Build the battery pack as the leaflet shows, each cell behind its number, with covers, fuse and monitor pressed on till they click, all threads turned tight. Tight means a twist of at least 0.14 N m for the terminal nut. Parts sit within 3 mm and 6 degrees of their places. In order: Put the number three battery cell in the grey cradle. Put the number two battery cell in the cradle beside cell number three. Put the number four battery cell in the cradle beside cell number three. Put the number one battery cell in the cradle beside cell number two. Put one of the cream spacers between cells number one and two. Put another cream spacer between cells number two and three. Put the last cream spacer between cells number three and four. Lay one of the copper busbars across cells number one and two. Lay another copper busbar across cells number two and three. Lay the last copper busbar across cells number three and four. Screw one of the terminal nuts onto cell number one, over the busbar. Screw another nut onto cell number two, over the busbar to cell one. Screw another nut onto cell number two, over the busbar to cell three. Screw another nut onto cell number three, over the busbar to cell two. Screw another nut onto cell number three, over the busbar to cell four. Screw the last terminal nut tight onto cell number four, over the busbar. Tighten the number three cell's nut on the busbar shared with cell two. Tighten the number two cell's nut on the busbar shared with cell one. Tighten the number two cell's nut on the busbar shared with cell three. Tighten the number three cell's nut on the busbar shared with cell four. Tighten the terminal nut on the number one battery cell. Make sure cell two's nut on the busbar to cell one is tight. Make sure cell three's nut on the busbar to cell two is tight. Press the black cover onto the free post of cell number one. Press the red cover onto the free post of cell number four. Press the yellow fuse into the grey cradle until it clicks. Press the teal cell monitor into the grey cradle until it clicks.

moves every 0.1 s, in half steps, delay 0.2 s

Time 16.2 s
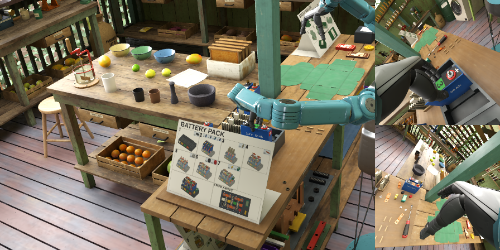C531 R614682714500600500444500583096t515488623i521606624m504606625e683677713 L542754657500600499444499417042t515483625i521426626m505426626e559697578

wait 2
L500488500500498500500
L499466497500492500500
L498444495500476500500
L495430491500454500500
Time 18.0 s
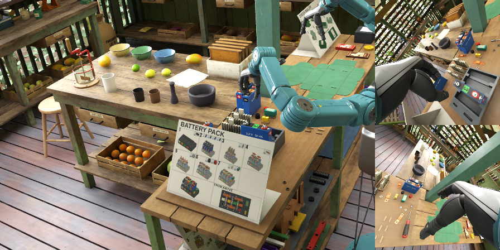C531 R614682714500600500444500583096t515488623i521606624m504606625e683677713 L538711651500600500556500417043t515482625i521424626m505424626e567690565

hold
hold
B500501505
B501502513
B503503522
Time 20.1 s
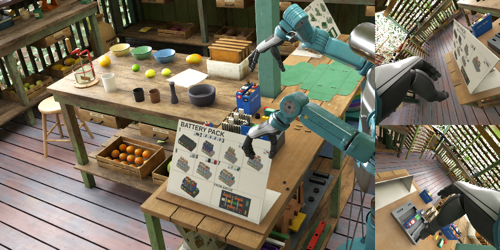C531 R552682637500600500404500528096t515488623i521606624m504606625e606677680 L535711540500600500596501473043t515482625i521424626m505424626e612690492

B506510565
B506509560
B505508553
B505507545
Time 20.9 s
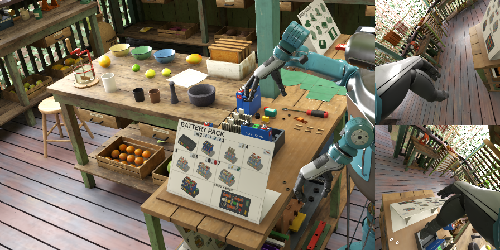C531 R545682586500600500400500492096t515488623i521606624m504606625e580677646 L563711489499600500600501508043t515482625i521424626m505424626e652690471

hold
hold
hold
hold
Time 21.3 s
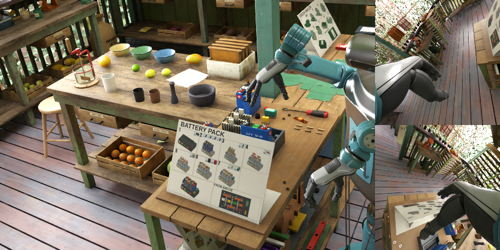C531 R546682580500600500401500488096t515488623i521606624m504606625e578677641 L567711484500600500599500512043t515482625i521424626m505424626e657689470

hold
R487490522500504500500t500505501i500495501m500495500e502486519
R472486548500510500500t500510501i500490501m500489500e504474542
R455506573500516500500t500511501i500488501m500488500e498478572
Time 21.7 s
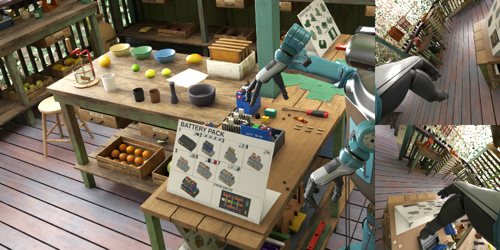C531 R545682580500600500401500488096t515488623i521605624m504606625e578677641 L567711484500600500599500512043t515482625i521424626m505424626e657689470

R447538585500518500500t500513500i500488500m500488500e492488592
R440560593500520500500t500512500i500489500m500488500e493496604
R439570597500520500500t500507500i500495500m500493500e496504598
R438570599498522499500t500510500i500494500m500496500
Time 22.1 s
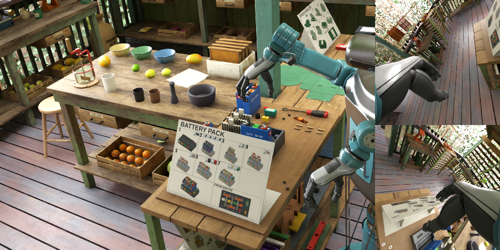C531 R536685595500600500400500500073t515503624i521590626m504591625e578673654 L567711484500600500599500512043t515482625i521424626m505424626e657689470

R438570599498522499500t500502500i500499500m500498500
R439572597500520500500t500504500i500497500m500498500
R439572597502520501500t501516498i500489499m500492499
R439570597502520501500t500502500i500498500m500499500e498540557
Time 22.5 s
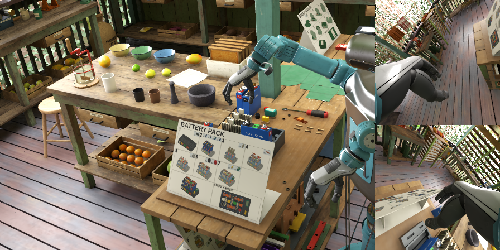C531 R523700616500600499401500515059t515511624i521584626m504585625e576677673 L567711484500600500599500512043t515482625i521424626m505424626e657689470

R439570597500522500500t500496500m500499500e501538552
R438568599500522500500e502538546
R438570599500520500500e499540538
R439570597500520500500e497546532
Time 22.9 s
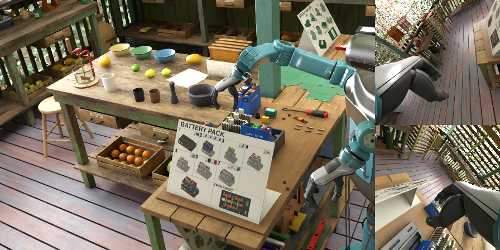C531 R510715636500600500404500530053t515514624i521581626m504582625e575686685 L567711484500600500599500512043t515482625i521424626m505424626e657689470

R439570597502522501500
R439570597502522501500
R439570595501520503500
R445572589499518502500
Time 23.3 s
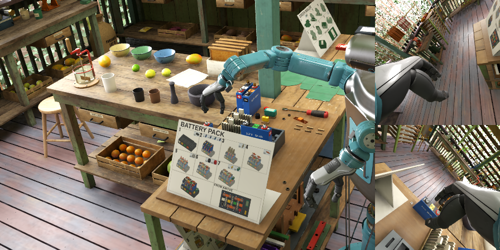C531 R497730656501600500410501544055t515512624i521582626m504582625e575695691 L567711484500600500599500512043t515482625i521424626m505424626e657690470

R451572576499516502500
R466564550501512503500
R483552525
R494530508502502501500
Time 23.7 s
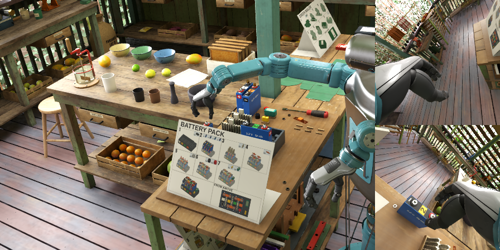C531 R486744674501600499416501555056t515512624i521582626m504582625e573703692 L567711484500600500599500512043t515482625i521424626m505424626e657690470

hold
hold
hold
R495512491500498500500
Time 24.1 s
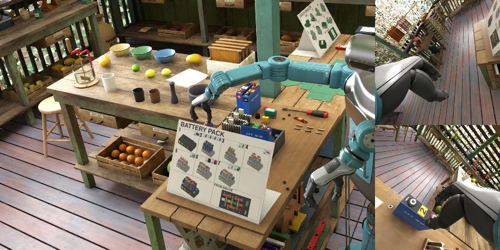C531 R485750676500600500417500556056t515511624i521582626m504582625e573707692 L567711484500600500599500512043t515482625i521424626m505424626e657690470

R493526483
R492534480499496502500e495510491
R495536484e495510493
R497532492
R499530497
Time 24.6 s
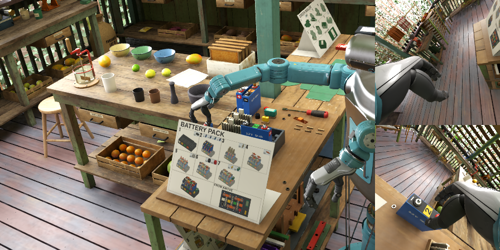C531 R484754673500600500416500555056t515511624i521582626m504582625e572709690 L567711484500600500599500512043t515482625i521424626m505424626e657689470

R500518500
hold
hold
Rt500503500i500497500m500497500
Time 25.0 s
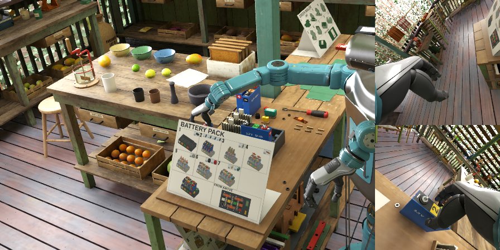C531 R483760672499600500416499554056t515511624i521582626m504582625e572711690 L567711484500600500599500512043t515482625i521424626m505424626e657689470

Rt500509500i500492500m500492500
Rt500512500i500488500m500488500
Rt500511500i500488500m500488500
Rt500510500i500494500m500490500
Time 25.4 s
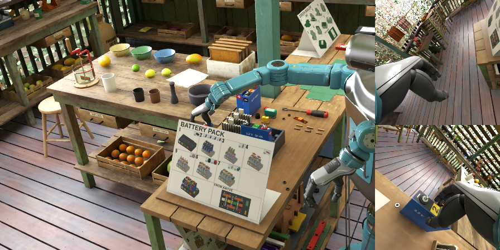C531 R484760672499600500416499554045t515517624i521577626m504577625e572711690 L567711484500600500599500512043t515482625i521424626m505424626e657689470

Rt500498500m500499500
Rt501512497i500490497m500496498
Rt502526492i499482494m500492496
Rt503536486i499476491m500488495
hold
Rt504536486i499475491m501487495
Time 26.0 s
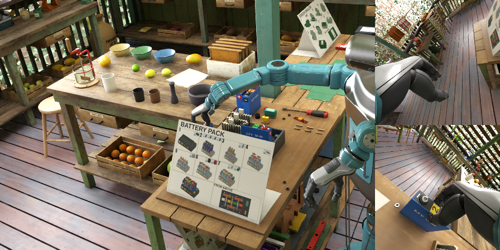C531 R484760672499600500416499554030t515524624i521568625m504569625e572711690 L567711484500600500599500512043t515482625i521424626m505424626e657689470

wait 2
Rt503534487i500476492m500487496
R500488500t503532488i500477492m500488496
R501470498t503531489i499478493
R509444491500494500500t503530489
R521416479499484502500t503529490i498479493m500489496
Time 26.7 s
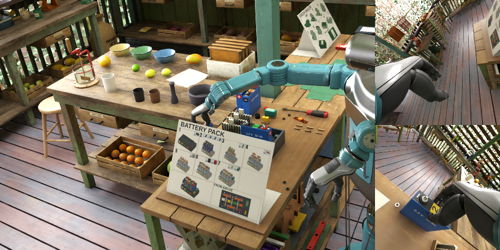C531 R484760672500600500416500554030t515524624i522568625m504569625e572711690 L567711484500600500599500512043t515482625i521424626m505424626e657689470

R541408467501474503500t502528490i499480493
R553402457500466504500t502527491i500480494e529458546
R562408452498460504500i500481494m501490497e531464546
R566412452498458504500t502526492e531466542
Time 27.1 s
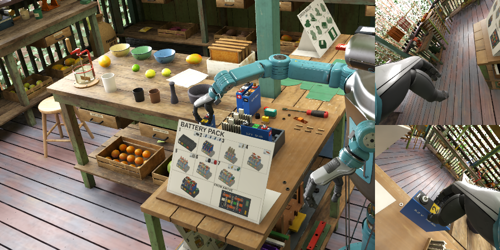C531 R489745667498600500410498543030t516524624i520568626m504569625e574706694 L567711484500600500599500512043t515482625i521424626m505424626e657689470

R569418456499456502500
R569420460498454504500i499482494
R571426466498452504500t502525492m500491496
R571432473498452504500i499483495
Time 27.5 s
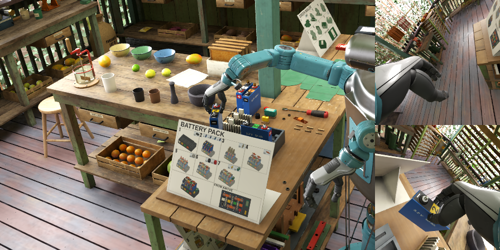C531 R502729658496600499401496513030t516523624i521568626m505569626e580699703 L567711484500600500599500512043t515482625i521424626m505424626e657689470

R571436482496454503500
R569442492496454503500t502526492i500482495
R570450503496452503500t502527491i500481494m500490496
R570458512496452503500e546502543
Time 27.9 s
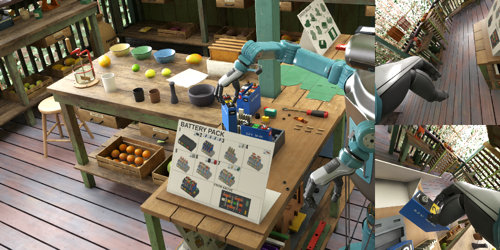C531 R517717653494600496402493480030t516523624i521568626m504569625e587697711 L567711484500600500599500512043t515482625i521424626m505424626e657689470

R570470526496454500500e548510544
R570480539496454500500e557520548
R569496550496452500500t502526492i499482494e561526548
R568510556495452502500e568530547
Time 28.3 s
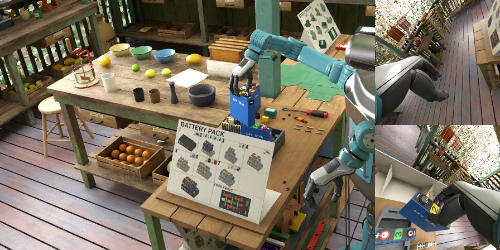C531 R531711656494600492414491450030t516523624i522568626m504569625e595699720 L567711484500600500599500512043t515482625i521424626m505424626e657689470

R565532554496456500500e570532544
R557558548496462500500
R543578535496470498500
R529588523496480498500
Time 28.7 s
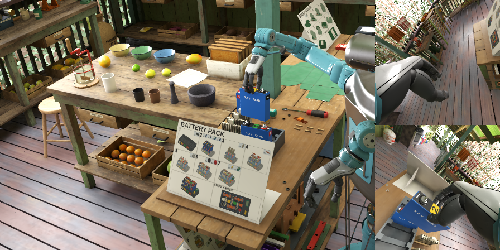C531 R545717667496599489435489425030t515523624i522568626m504569625e609705729 L567711484500600500599500512043t515482625i521424626m505424626e657690470

R514580512498490499500
R506558505
R504532502
R502510501
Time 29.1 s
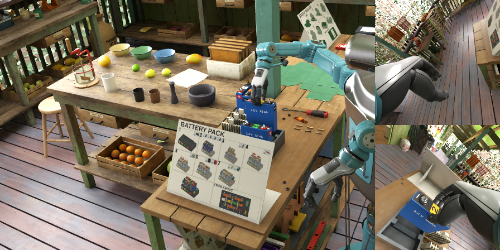C531 R550735671498599487445488418030t515523624i522568626m504569625e620710734 L567711484500600500599500512043t515482625i521424626m505424626e657689470

hold
hold
hold
hold
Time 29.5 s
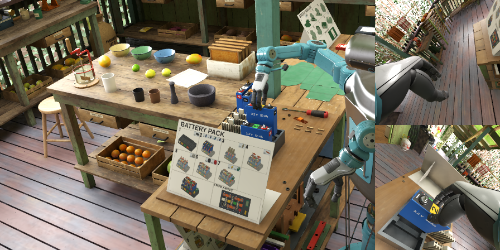C531 R550738672498599487444488418030t515523624i522568626m504569625e622711734 L567711484500600500599500512043t515482625i521424626m505424626e657689470

hold
R503490499
hold
hold
R501492498
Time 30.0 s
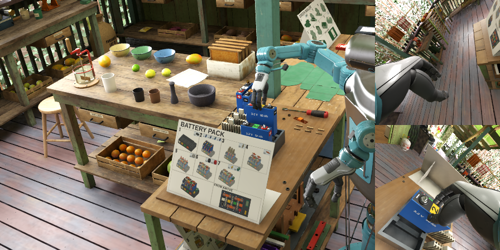C531 R550738672498599487444488418030t515523624i522568626m504569625e622711734 L567711484500600500599500512043t515482625i521424626m505424626e657689470

hold
hold
R501504498496500500500
R501514498493500501500
R502516501
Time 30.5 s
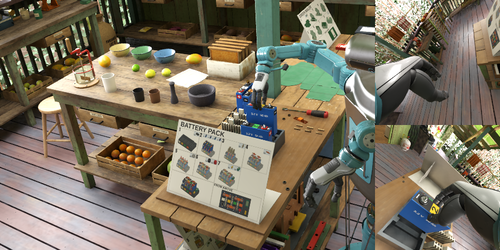C531 R550738671498599486444488418030t515523624i522568626m504569625e622711734 L567711484500600500599500512043t515482625i521424626m505424626e657689470

R501508503
R499502506498502499500
R496498509500502500500
R503498504504502506500
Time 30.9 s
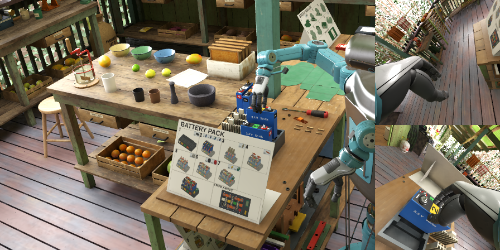C531 R550742671498599484444485418030t515523624i522568626m504569625e623712735 L567711484500600500599500512043t515482625i521424626m505424626e657689470

R512498493506502510500
R513496491505500507500
R507494495505496503500t504527492
R498496490508496497500
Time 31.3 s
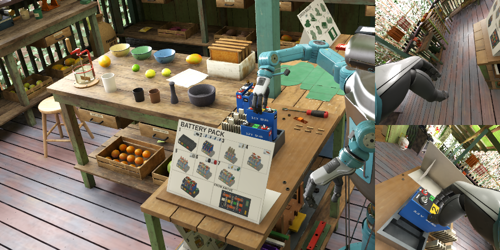C531 R551743672494599486444485419030t515523624i522568626m504569625e625712735 L567711484500600500599500512043t515482625i521424626m505424626e657689470

R492500485510498494500
R489504481512500493500
R489504481512502493500
R495500488
